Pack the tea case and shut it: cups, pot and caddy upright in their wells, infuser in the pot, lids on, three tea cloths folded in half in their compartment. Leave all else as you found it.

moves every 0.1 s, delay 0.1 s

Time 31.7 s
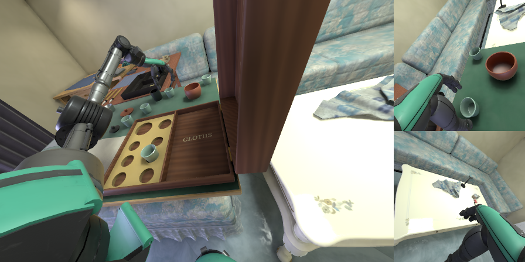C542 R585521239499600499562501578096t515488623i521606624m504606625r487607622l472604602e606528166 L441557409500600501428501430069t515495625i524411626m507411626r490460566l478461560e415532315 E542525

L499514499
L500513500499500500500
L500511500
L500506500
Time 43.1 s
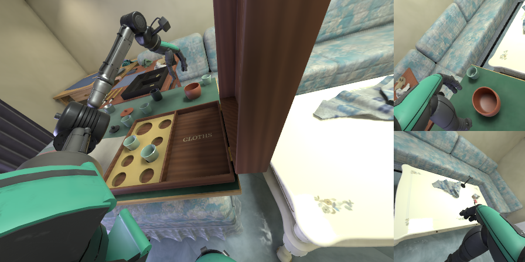C542 R585521239499600499562501578096t515488623i521606624m504606625r487607622l472604602e606528166 L466545398500600499453499412065t515493624i523413625m506413625r490460566l478461560e412534313 E542525

L538501526501493500500e545496517
L537502526502492501500t500502500i500498500m500498500e546492515
L536502526502493501500
L531506522501494501500
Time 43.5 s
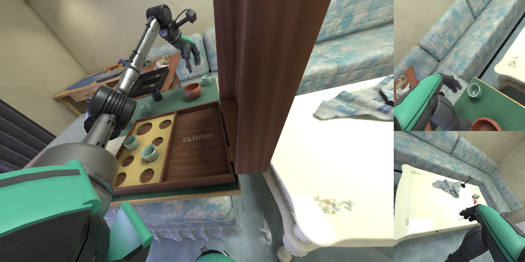C542 R585521239499600499562501578096t515488623i521606624m504606625r487607622l472604602e606528166 L480546408500600499462499408068t515495624i523412625m506412625r490460566l478461560e432533321 E542525

L523513517501496501500
L513516512
L506515507
L502511503
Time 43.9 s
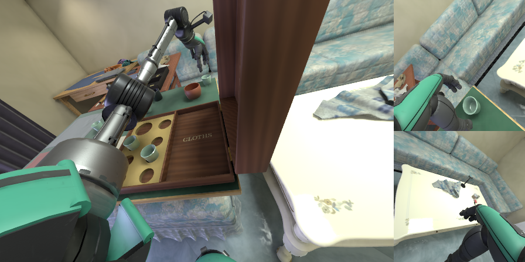C542 R585521239499600499562501578096t515488623i521606624m504606625r487607622l472604602e606528166 L491552416499600499467499406070t515495625i523411625m506411625r490460566l478461560e446530323 E542525

hold
hold
hold
hold
